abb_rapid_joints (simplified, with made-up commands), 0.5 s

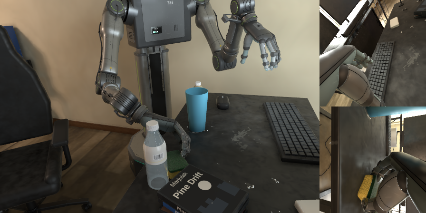R joints 33 23 68 60 -59 -105, 824 -315 22, 70 -7 -71, 11 99 1, 53, tips 18 18 148, 25 89 150, 5 89 149, -14 83 144, -33 86 130. L joints 46 -1 108 -4 -115 11, 695 137 232, 0 0 -100, -100 0 0, 114, tips 18 13 147, 25 -124 148, 5 -124 149, -15 -125 145, -33 -123 122. Torso joints 686. Camera 1369 -561 471, -85 34 -41, 40 91 -8
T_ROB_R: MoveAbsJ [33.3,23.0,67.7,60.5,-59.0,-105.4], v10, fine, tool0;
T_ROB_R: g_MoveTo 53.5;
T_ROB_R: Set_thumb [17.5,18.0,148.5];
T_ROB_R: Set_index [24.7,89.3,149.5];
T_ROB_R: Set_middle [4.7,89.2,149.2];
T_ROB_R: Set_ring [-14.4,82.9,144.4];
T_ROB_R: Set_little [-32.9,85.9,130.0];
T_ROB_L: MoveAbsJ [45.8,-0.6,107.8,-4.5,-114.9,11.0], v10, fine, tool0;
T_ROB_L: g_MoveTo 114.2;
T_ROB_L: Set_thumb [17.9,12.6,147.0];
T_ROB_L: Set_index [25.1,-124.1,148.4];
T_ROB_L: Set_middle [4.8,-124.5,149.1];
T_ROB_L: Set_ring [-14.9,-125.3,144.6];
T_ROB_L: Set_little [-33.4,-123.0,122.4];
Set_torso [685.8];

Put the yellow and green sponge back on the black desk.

T_ROB_R: MoveAbsJ [33.8,16.1,71.0,43.5,-54.3,-90.3], v150, fine, tool0;
T_ROB_R: g_MoveTo 38.5;
T_ROB_R: Set_thumb [17.6,22.6,148.1];
T_ROB_R: Set_index [24.7,87.9,149.4];
T_ROB_R: Set_middle [4.7,88.0,149.1];
T_ROB_R: Set_ring [-14.5,83.7,144.5];
T_ROB_R: Set_little [-32.7,86.3,130.0];
T_ROB_L: MoveAbsJ [45.8,-0.6,107.7,-4.5,-114.8,11.0], v10, fine, tool0;
